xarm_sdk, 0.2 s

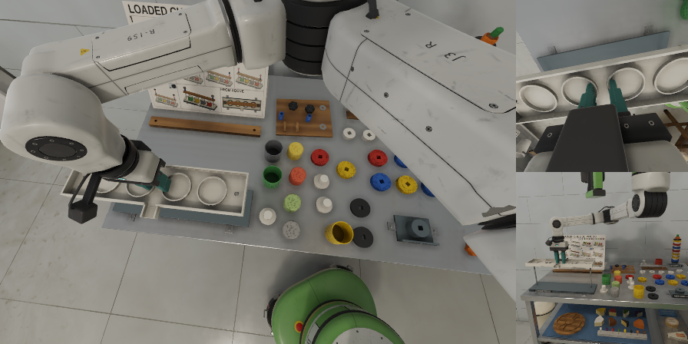R 703 325 179, 0 0 -100, -51 -86 0, 28. Base. Head -24 69. Camera 493 172 582, 33 -15 -93, -41 -91 0
arm.set_servo_cartesian([702.5, 325.4, 178.6, -179.9, 0.0, -30.4])
arm.set_gripper_position(249)
base.move(0.0, 0.0, 0.0)
head.move(-24.0, 68.7)

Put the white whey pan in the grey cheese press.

arm.set_servo_cartesian([702.3, 324.5, 170.2, -179.9, 0.0, -30.4])
arm.set_gripper_position(0)
base.move(0.0, -0.2, 0.0)
